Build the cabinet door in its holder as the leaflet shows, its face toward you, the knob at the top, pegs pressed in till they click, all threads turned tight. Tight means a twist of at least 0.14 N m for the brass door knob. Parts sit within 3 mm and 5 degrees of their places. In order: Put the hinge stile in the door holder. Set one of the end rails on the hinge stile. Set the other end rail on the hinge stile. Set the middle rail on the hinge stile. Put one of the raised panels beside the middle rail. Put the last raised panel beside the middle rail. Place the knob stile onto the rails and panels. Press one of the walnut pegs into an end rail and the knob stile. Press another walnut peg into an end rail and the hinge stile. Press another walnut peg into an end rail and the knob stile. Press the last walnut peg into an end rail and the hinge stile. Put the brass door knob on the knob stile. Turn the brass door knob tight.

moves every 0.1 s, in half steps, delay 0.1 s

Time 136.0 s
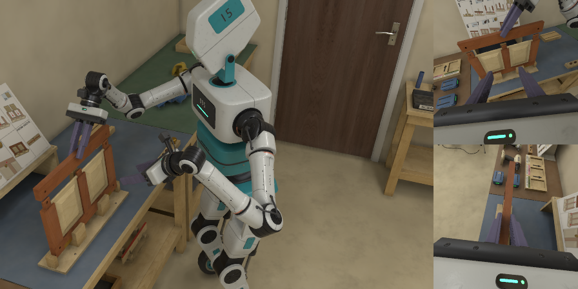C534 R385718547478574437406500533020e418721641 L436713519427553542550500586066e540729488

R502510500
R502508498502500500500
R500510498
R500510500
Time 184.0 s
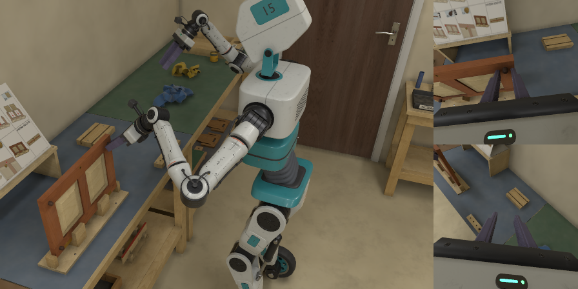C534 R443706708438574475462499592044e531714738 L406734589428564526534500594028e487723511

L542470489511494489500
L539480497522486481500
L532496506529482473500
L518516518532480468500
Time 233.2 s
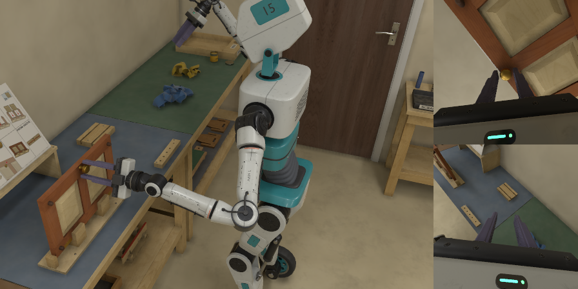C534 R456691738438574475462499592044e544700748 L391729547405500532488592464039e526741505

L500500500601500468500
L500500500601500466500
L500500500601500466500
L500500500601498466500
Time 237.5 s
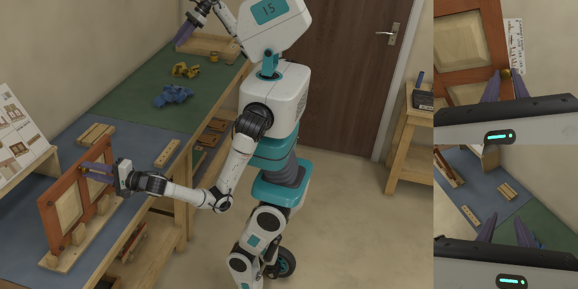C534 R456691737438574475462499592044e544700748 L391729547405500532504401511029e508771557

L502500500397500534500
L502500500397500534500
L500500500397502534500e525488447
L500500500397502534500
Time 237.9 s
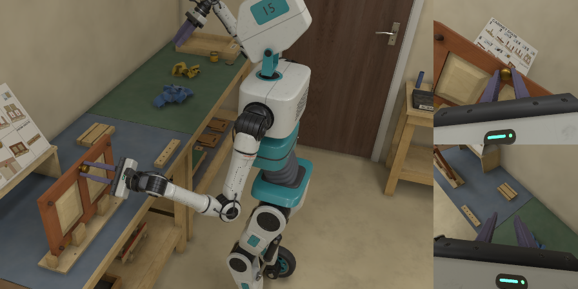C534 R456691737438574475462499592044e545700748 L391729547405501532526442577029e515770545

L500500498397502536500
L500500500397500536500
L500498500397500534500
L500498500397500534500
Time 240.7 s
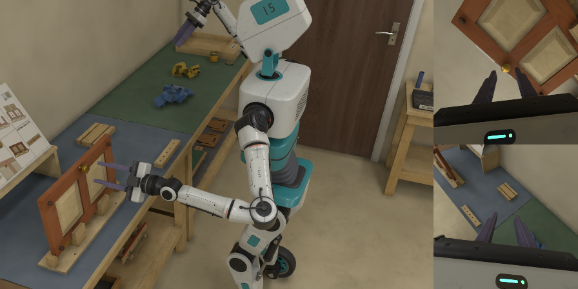C534 R456691738438574475462499592044e545700748 L406729542405500532481579442048e542733500

L533500490
L517500496
hold
hold
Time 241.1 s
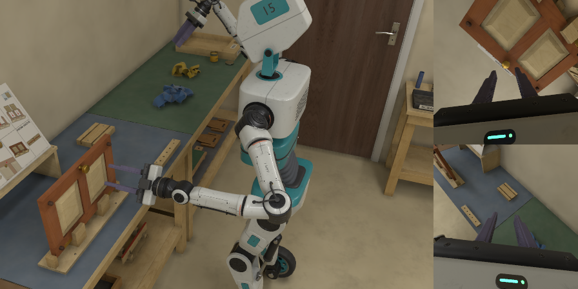C534 R456691738438574475462499592044e545700748 L413729539405500532480579442048e550725498

hold
hold
hold
hold
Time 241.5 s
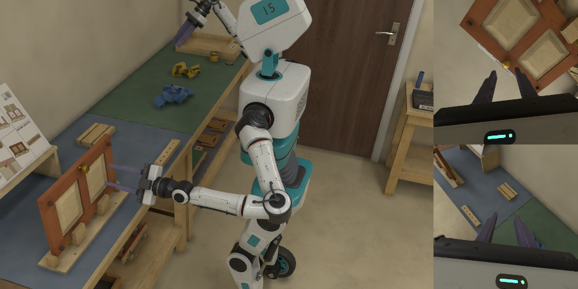C534 R456691738438574475462499592044e545700748 L413729539405500532480579442048e550725498

hold
hold
hold
hold
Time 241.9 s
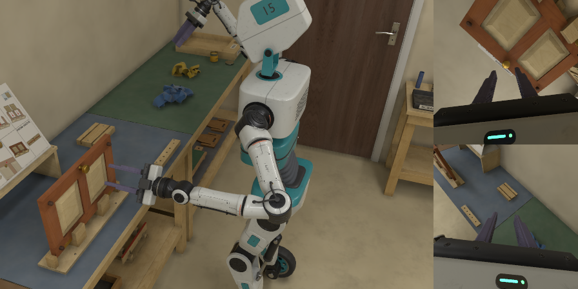C534 R456691738438574475462499592044e545700748 L413729539405500532480579442048e550725498

done
